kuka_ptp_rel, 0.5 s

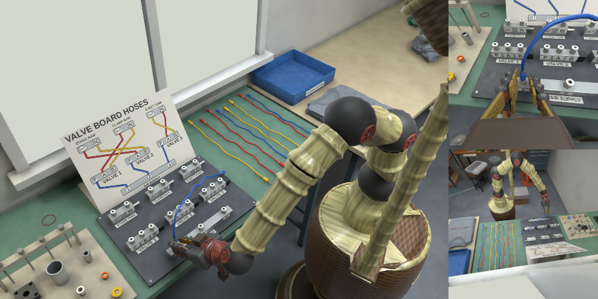R joints -65 11 37 94 -76 52 131, 472 454 73, 79 -11 -60, -13 -99 0, 22. Torso joints 70. Base. Camera 23 892 1049, 39 -61 -69, -84 -54 -1

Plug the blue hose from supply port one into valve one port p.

PTP_REL {A1 -1.96, A2 -4.19, A3 -3.81, A4 3.66, A5 7.87, A6 0.75, A7 -11.93}
